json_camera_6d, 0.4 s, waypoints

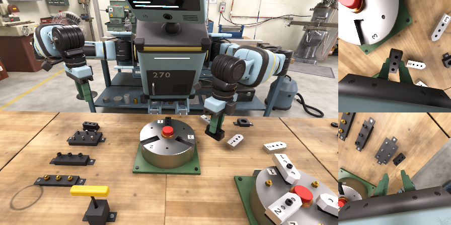R -321 -62 660, -2 84 54, -75 -37 55, 34. L 161 51 596, -1 84 55, 74 -36 56, 24. Base. Camera 480, 2 -84 -54
{"right": {"position": [-0.321, -0.062, 0.660], "rotation": [-0.665, 0.395, -0.635, -0.747, -0.370, 0.552], "gripper": 0.034}, "left": {"position": [0.161, 0.051, 0.596], "rotation": [-0.668, -0.415, 0.617, 0.744, -0.360, 0.564], "gripper": 0.024}, "base": [0.000, 0.000, 0.000]}

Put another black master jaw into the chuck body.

{"right": {"position": [-0.321, -0.062, 0.660], "rotation": [-0.665, 0.395, -0.634, -0.747, -0.369, 0.553], "gripper": 0.034}, "left": {"position": [0.116, 0.091, 0.547], "rotation": [-0.854, -0.291, 0.431, 0.520, -0.449, 0.727], "gripper": 0.000}, "base": [0.000, 0.000, 0.000]}
